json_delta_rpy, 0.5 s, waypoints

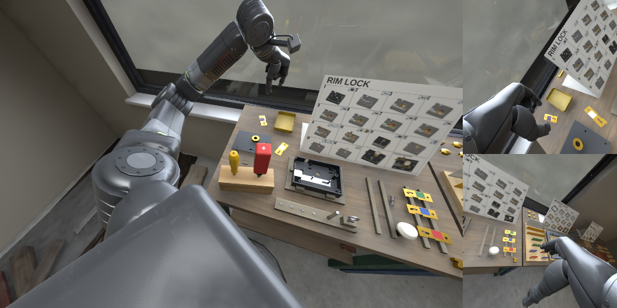R 409 -327 337, 0 0 -100, 100 0 0, 96, tips 15 -12 123, 21 106 124, 4 106 125, -13 107 122, -28 104 102. L 516 351 254, 0 0 -100, -100 0 0, 25, tips 15 -19 125, 16 -76 126, 6 -43 76, -10 -40 66, -21 -40 59. Base. Head 49 51. Camera 76 58 557, 36 47 -80, 75 -66 -5

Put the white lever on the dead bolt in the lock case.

{"right": {"position": {"x": 0.1, "y": -0.5, "z": -0.2}}, "left": {"position": {"x": 0.0, "y": -0.4, "z": 0.1}, "grip": 1.00, "thumb": {"thumb_x": -0.1, "thumb_y": 31.3, "thumb_z": -1.8}, "index": {"index_x": 7.9, "index_y": -30.3, "index_z": -1.7}, "middle": {"middle_x": -0.3, "middle_y": -61.0, "middle_z": 49.0}, "little": {"little_x": -0.5, "little_y": 0.0, "little_z": -0.6}}, "base": {"forward": 0.0, "left": 0.2, "turn_left": 0.0}}
